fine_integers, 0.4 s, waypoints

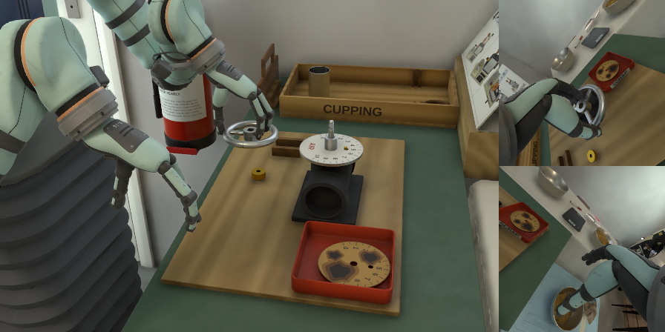R 427 -179 236, 0 0 -100, 100 0 0, 81, tips 13 -10 103, 18 89 104, 3 90 105. L 401 131 182, 0 0 -100, -99 -11 0, 50, tips 13 -6 105, 18 -69 105, 3 -69 105. Base. Camera 742 -618 599, -35 79 -51, 92 38 -5
42724,-17859,23612,-22212,-22203,24,8060,1260,-1032,10330,1784,8896,10429,338,8961,10529,40070,13051,18171,-23393,20952,-48,5028,1297,-593,10478,1784,-6859,10536,282,-6903,10540,0,0,0

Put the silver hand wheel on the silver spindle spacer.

42774,-17808,23605,-22213,-22205,37,8060,1259,-1031,10331,1784,8896,10429,337,8961,10529,47210,18895,20627,-23487,20852,-29,3527,1298,-2793,10178,1710,-5453,10344,332,-6100,10403,-4,3,0
